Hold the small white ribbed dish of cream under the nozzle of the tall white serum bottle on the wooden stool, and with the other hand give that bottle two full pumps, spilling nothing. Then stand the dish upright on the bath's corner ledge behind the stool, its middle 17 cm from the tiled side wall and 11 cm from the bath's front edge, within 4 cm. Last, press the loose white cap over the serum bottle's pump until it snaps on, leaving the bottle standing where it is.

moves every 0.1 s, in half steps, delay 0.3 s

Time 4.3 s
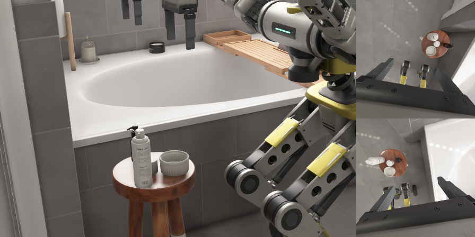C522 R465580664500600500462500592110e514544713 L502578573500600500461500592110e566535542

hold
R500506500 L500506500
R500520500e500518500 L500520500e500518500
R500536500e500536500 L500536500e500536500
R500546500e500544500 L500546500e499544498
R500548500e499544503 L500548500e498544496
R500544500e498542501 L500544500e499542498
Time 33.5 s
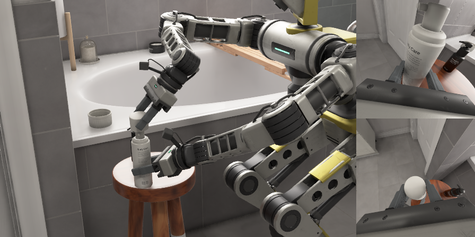C522 R468637586434574490470486594047e496586663 L467671590412534533535500594052e559616527

R501510502
R500504506
R500502511
R501502513496500502500
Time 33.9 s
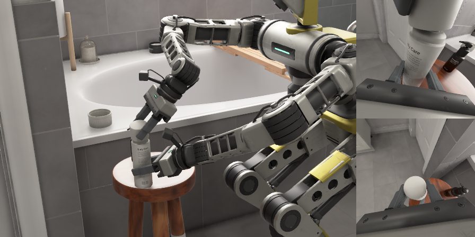C522 R468643586434575493469482594050e497589660 L467671590412534533535500594052e559616527

R501502513494500500500
R500502511489500500500
R501504508483502500500
R501504508481502501500
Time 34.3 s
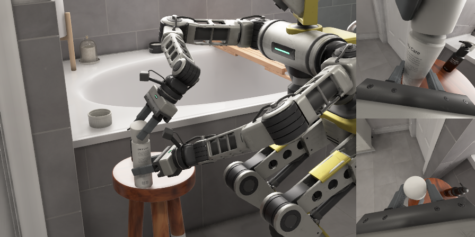C522 R468643587434574491469484594051e496589663 L467671590412534533536501593052e559615527

R501504508483500500500
R500506506489502500500
R500510504494502500500
R500512500499500498500
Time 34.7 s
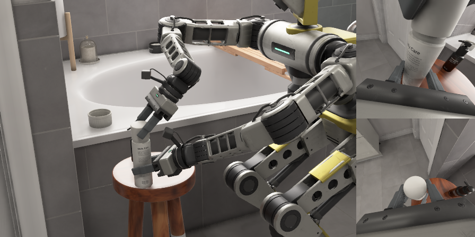C522 R469643588433572481469496595051e495591669 L467671591412534533536501593052e558615527

R500516500503500497500
R501520497
R501524497504502498500
R501526497
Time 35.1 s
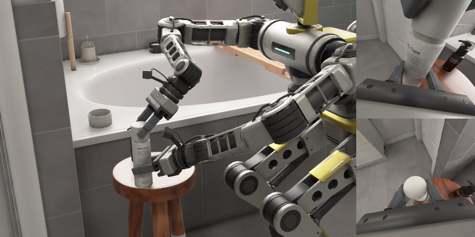C522 R468644589432570477469501595051e494592671 L467671591412535533536501593052e558615527

R499526498
hold
hold
R502526499
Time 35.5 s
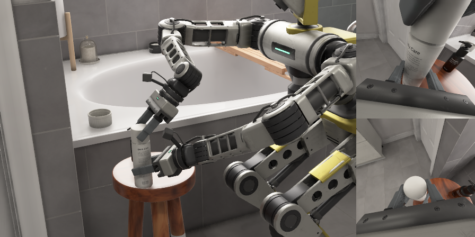C522 R468645588432570480470499595051e494593669 L467671590412534533535500594052e559616527

R502532499
R500534500
R500538500
R502540499
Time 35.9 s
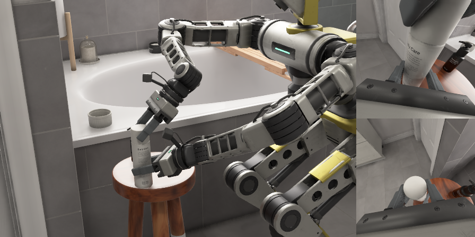C522 R468646588432570479470499595051e494593669 L467671590412534533535500594052e559616527

R503540501502498495500
hold
hold
R502522499
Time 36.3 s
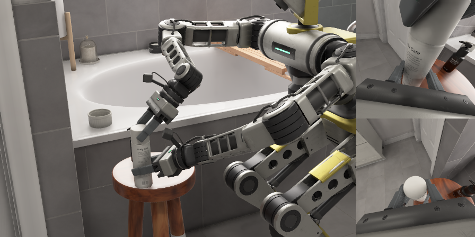C522 R468646588431569479471499596051e494593669 L467671590412534533535500594052e559616527

R502508499501498493529
R502504499
R500502500
hold
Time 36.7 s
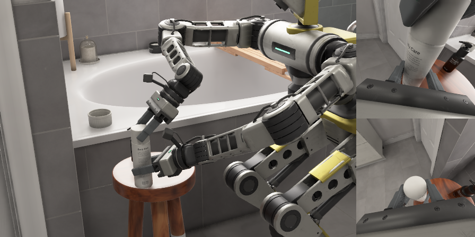C522 R468646588431569479470500595051e494593669 L467671590412534533535500594052e559616527

L500500500500500500521
hold
hold
hold
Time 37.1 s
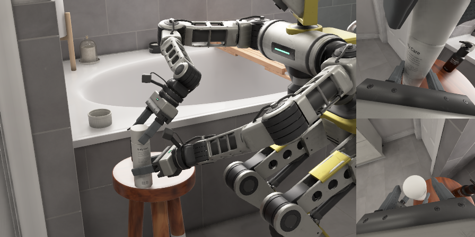C522 R468646588433571479470500595080e494593669 L467671590412534533535500594052e559616527

R502498499
R512488504
R525474509 L504500498
R539458512 L523490493
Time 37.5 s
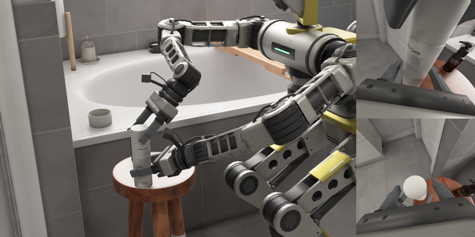C522 R468646588433571479470500595080e494593669 L467671590412534533535500594073e559616527

R550448516 L543478484
R552444517 L564466476e540466456
R550448516 L575460472e552460448
R539458512 L567466475e548468459
